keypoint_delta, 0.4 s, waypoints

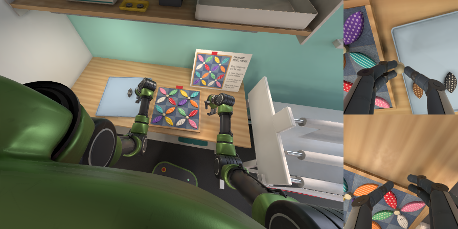R 268 799 452, 0 100 0, 37 0 -93, 29, tips 0 -24 145, 12 23 146, -12 23 147. L -206 798 521, -1 100 1, -93 -1 36, 13, tips 0 15 144, 12 -15 146, -12 -14 146. Base. Camera 882, 0 89 46, 100 0 0

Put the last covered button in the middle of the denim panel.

R500500500499500504502500496t500500500i500499500m500500500 L677500499517501503485500498t500487495i500509497m500511496 B500500500
